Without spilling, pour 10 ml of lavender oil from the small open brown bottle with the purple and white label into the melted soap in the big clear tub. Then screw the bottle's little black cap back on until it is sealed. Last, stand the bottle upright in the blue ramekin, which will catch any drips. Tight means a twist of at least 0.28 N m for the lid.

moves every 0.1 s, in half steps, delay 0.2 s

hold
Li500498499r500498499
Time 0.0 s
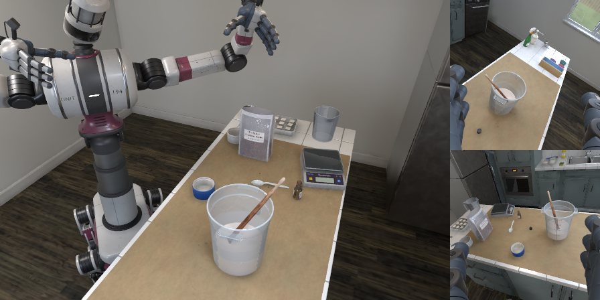C534 R385583475595533497495506400126t500425645i523574647m500574647r477574647e256593475 L521571503493537407405471495126t500576645i523426647m500426647r477426647e511616598

Li500490495r500490495
L500500500i500486493r500486493
Li500480489r500480489
Li500484491r500484491
Li500487491r500487491
Li500491492r500491492
hold
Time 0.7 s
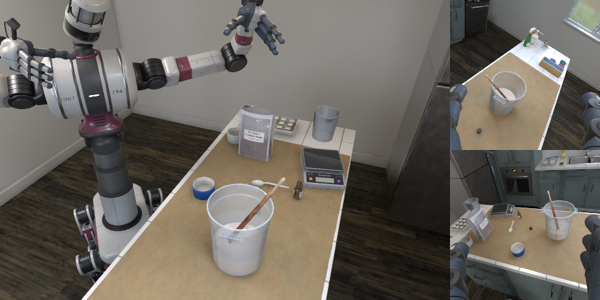C534 R385583475595533497495506400126t500425645i523574647m500574647r477574647e256593475 L521571503493537407405471495126t500576645i523407637m500426647r477407637e511616598

Lt500499500i500496496m500501500r500496496
L503516499501494498500t500491500m500509500
L508542498504486497500t500488500m500512500
L514566496504478497500t500489500m500511500
L516584495505470496500t500491499m500511499
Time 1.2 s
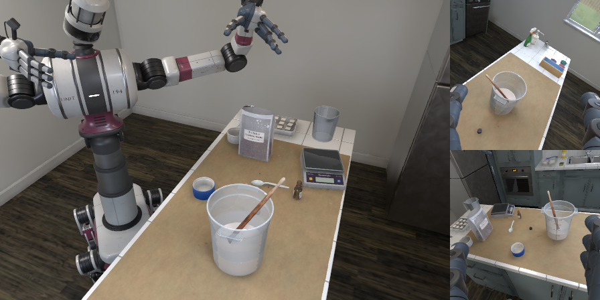C534 R385583475595533497495506400126t500425645i523574647m500574647r477574647e256593475 L522572503495537407404471494126t500574645i523398629m500428647r477398629e511617598

L517596493506466494500t500492500m500511500
L518602492507464495500t500493500m500511500
L520604493507464495500t500494500m500512500
L520606493507464495500t500493500m500512500
L520606493508462493500t500493499m500512500
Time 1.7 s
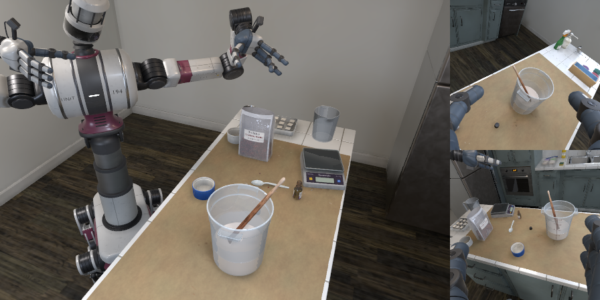C534 R385583475594533497495506400126t500425645i523574647m500574647r477574647e256593475 L526594501521541411409476467095t500559645i523398629m500447647r477398629e508630606

L521606491508462493500t500492499m500505500
L521606491507464495500t500491500m500505500
L521606491507464495500t500491500m500503500
L521604491507462495500t500491500
L521604491508462493500t500501500m500502500
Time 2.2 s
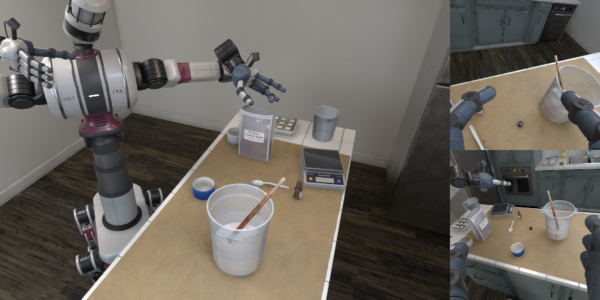C534 R385583475594533497495506400126t500425645i523574647m500574647r477574647e256593475 L533623500551544426424483437073t500550645i523398629m500459647r477398629e505637611

L521606491508462493500t500495500i500501501m500513498r500501501
L521606491506462494500i500499500m500501500r500499500
L524606490506462494500
L522604489507462495500t500498500m500498501
L525604488507464495500t500498500m500497500
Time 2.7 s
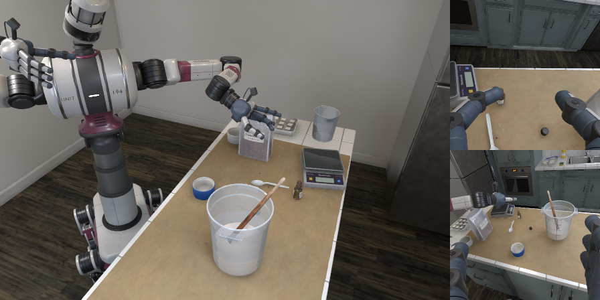C534 R385583475594533497495506400126t500425645i523574647m500574647r477574647e256593475 L539651498575545451449492414057t500543645i523398629m500468646r477398629e509631604

L526606489506468494500
L533604490505474496500e516494399
L537600491504480497500
L538592493503486499500
L538580493
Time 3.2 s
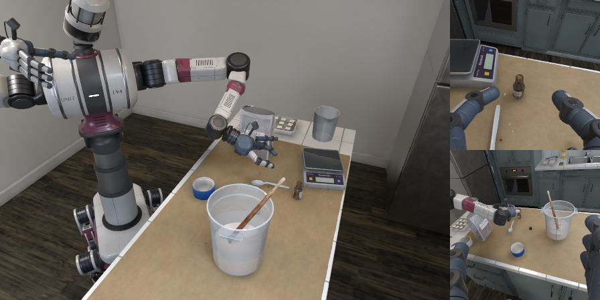C534 R385583475594533497495506400126t500425645i523574647m500574647r477574647e256593475 L546679495588542478477499403060t500540645i523397629m500463646r477397629e516622578

L533566493
L527552497501500503500
L517532498
L507512499
L500502500
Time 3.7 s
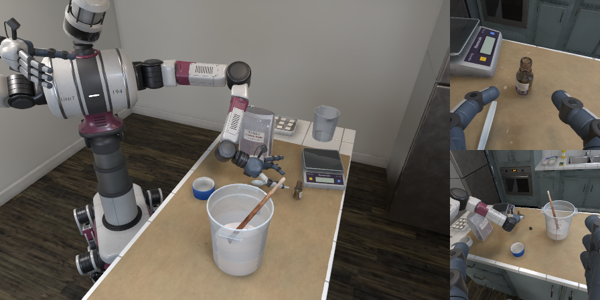C534 R385583475594533497495506400126t500425645i523574647m500574647r477574647e256593475 L556699494590542485483500401060t500540645i523397629m500463646r477397629e516626564

hold
Lm500501500
L511506497t500495500m500505500
L526516494
L538524493t500495500m500505500
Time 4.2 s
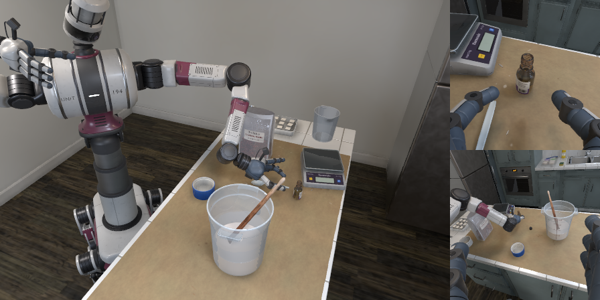C534 R385583475595533497495506400126t500425645i523574647m500574647r477574647e256593475 L557701494589542485483500401060t500540645i523397629m500463646r477397629e516627564

L545528493t500495500m500504500
L542528494t500496499i500501501m500506499r500501501
L538524493t500489497i500503503m500516496r500503503
L530520496t500496499i500501500m500505499r500501500
L524516497t500500501m500497501
